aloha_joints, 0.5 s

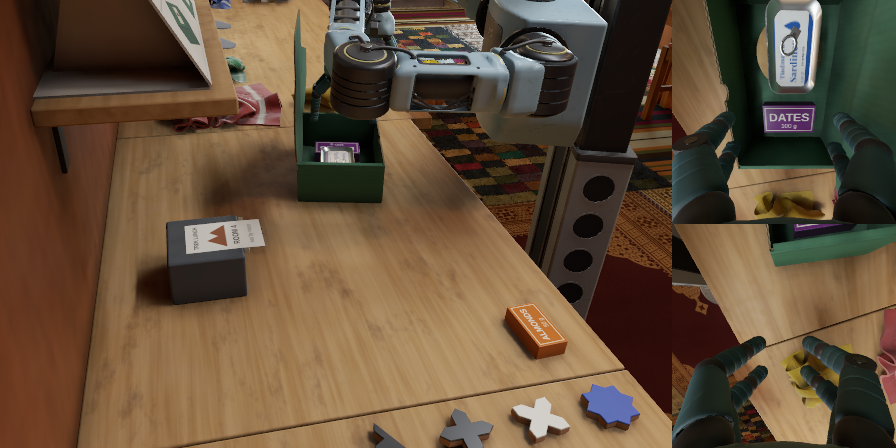R joints 97 65 -81 134 103 -99 69, 339 -203 941, 0 0 -100, 100 0 0, 37, tips 19 -26 131, 19 27 131, -19 26 131, -19 -27 131. L joints 90 20 -81 106 -88 98 92, 387 1 916, 1 -1 -100, 99 11 1, 102, tips 19 59 131, 19 -59 131, -19 -59 131, -19 59 131. Torso joints 595. Base. Camera 297 1183 1396, 7 -84 -53, -99 -10 3
[1.576, 0.342, -1.416, 1.847, -1.531, 1.713, 1.613, 0.91, 0.019, 0.059, 0.131, 0.019, -0.059, 0.131, -0.019, -0.059, 0.131, -0.019, 0.059, 0.131, 1.700, 1.140, -1.411, 2.331, 1.806, -1.731, 1.212, 0.33, 0.019, -0.026, 0.131, 0.019, 0.027, 0.131, -0.019, 0.026, 0.131, -0.019, -0.027, 0.131, 0.595, 0.000, 0.000, 0.000]

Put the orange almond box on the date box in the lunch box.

[1.560, 0.823, -1.311, 2.201, -1.427, 1.779, 1.428, 0.91, 0.019, 0.059, 0.131, 0.019, -0.060, 0.131, -0.019, -0.059, 0.131, -0.019, 0.059, 0.131, 1.700, 1.139, -1.411, 2.331, 1.806, -1.732, 1.212, 0.33, 0.019, -0.027, 0.131, 0.019, 0.027, 0.131, -0.019, 0.027, 0.131, -0.019, -0.027, 0.131, 0.595, 0.000, 0.000, 0.000]
